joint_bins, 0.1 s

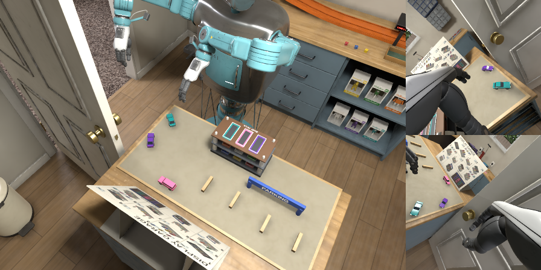R joints 126 67 -93 119 93 -71 29, 473 -249 1111, 0 0 -100, 90 43 0, 10, tips 15 29 124, 15 65 125, 7 43 74. L joints 131 10 -100 129 80 -88 124, 373 7 1036, 1 0 -100, -99 -10 -1, 96, tips 15 25 116, 21 -118 116, 4 -119 118. Torso joints 268. Base. Camera 1044 565 1910, -48 -35 -81, -62 79 2

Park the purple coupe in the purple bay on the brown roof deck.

128 128 128 128 128 128 128 28 128 128 128 128 128 128 128 128 128 126 131 127 125 124 132 119 255 128 123 131 128 133 131 128 133 130 128 128 128 128
